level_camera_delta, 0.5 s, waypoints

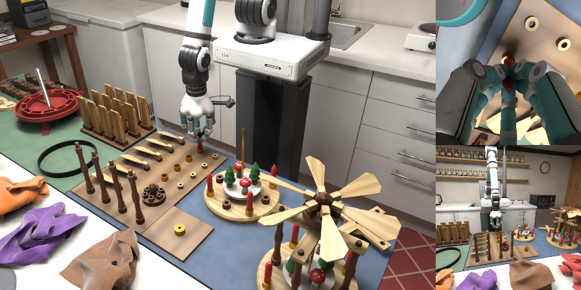R -69 600 915, 0 100 0, -87 0 -50, 7, tips 0 -12 146, 12 -3 146, 7 9 146, -6 9 146, -11 -3 146. Base. Camera 1509, -1 57 82, 100 2 0

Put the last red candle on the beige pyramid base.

R506475493500500500515t500524483i468510473m481473473r520472472l532510473
